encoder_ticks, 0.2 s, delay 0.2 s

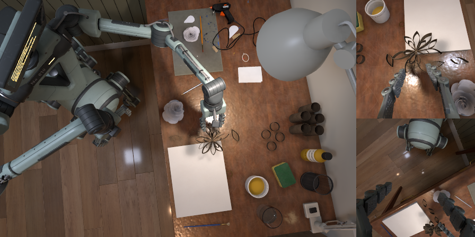R joints 128 18 -97 87 -55 97 -111, 481 2 969, 0 0 -100, 0 100 0, 116. L joints 82 34 -53 62 74 -91 -15, 757 238 841, 34 -26 -90, -61 -80 0, 57. Torso joints 194. Camera 690 76 1774, -7 11 -99, 80 61 1
3502,2256,950,3040,1428,3157,787,116,2982,2434,1449,2759,2891,1017,1882,57,194

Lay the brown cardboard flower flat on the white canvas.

3501,2256,950,3040,1428,3157,787,116,3008,2305,1429,2684,2844,1042,1934,53,194
